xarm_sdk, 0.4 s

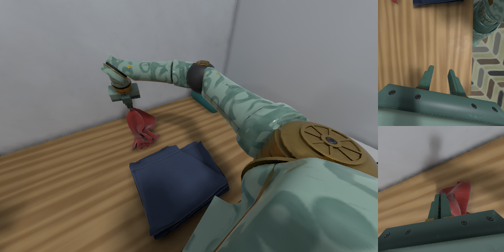R 716 -298 927, 39 -16 -91, -48 -87 -5, 2. L 491 208 1033, -6 -25 -97, -82 56 -9, 35. Base. Head -52 42. Camera 170 -66 1261, 46 -58 -67, -79 -62 0
right.set_servo_cartesian([716.5, -297.7, 926.8, -176.8, -24.6, -30.2])
right.set_gripper_position(19)
left.set_servo_cartesian([491.1, 207.6, 1032.9, -174.5, -13.7, -125.7])
left.set_gripper_position(272)
base.move(0.0, 0.0, 0.0)
head.move(-51.9, 42.0)

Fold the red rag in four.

right.set_servo_cartesian([694.4, -294.8, 988.1, -172.4, -26.6, -34.7])
right.set_gripper_position(24)
left.set_servo_cartesian([491.1, 207.6, 1032.8, -174.5, -13.6, -125.7])
left.set_gripper_position(276)
base.move(0.0, 0.1, 0.0)
